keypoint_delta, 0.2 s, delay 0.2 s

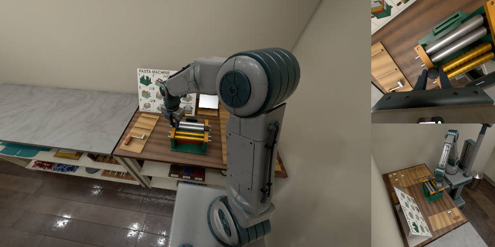R -61 509 439, 1 100 1, 84 0 -55, 29. Base. Camera 657, 0 75 66, 100 0 0

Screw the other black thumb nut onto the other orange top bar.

R501500499536500493460500507 B500500500
